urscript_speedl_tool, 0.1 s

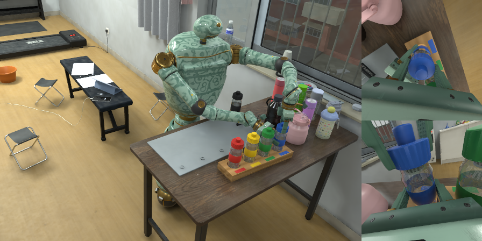R 587 998 1416, 74 21 -64, -65 0 -76, 60. L 586 917 1418, 0 100 -1, -12 -1 -99, 59. Base. Camera 1840, 3 54 84, 100 -6 0

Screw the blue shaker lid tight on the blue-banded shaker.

speedl(in_tool([0.000, 0.000, 0.000, 0.00, 0.00, 0.00]), a=5) # right
rq_move(139) # right
speedl(in_tool([-0.003, 0.004, 0.000, -0.01, -0.01, 0.47]), a=5) # left
rq_move(142) # left
set_base([0.000, 0.000, 0.00])
